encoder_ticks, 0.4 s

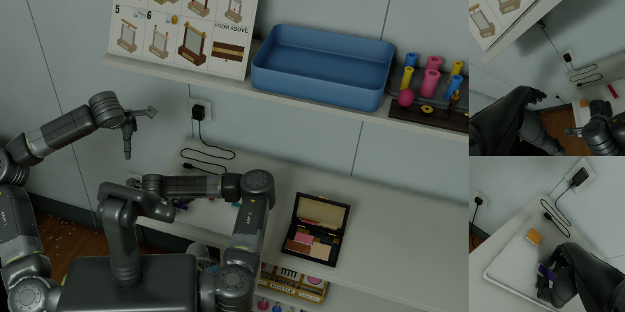R joints 99 18 -96 100 54 -103 104, 528 -64 6, -5 -13 -99, 90 -44 1, 11, tips 17 28 106, 18 66 107, 7 43 74, -10 40 66, -21 39 60. L joints 128 23 -74 93 82 -103 68, 503 50 323, 0 0 -100, -100 0 0, 96, tips 15 12 123, 21 -106 124, 4 -106 125, -13 -107 122, -28 -104 102. Torso joints 172. Camera -554 -212 1255, 73 -2 -69, -3 -100 -1
3174,2248,958,3190,2663,879,3235,11,17,28,106,18,66,107,7,43,74,-10,40,66,-21,39,60,3502,2305,1210,3108,2978,875,2826,96,15,12,123,21,-106,124,4,-106,125,-13,-107,122,-28,-104,102,172

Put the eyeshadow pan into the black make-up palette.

3173,2248,958,3190,2662,880,3236,5,17,33,106,18,62,107,7,43,74,-11,40,66,-21,39,59,3502,2305,1210,3108,2978,875,2826,96,15,12,123,21,-106,124,4,-106,125,-13,-107,122,-28,-104,102,172
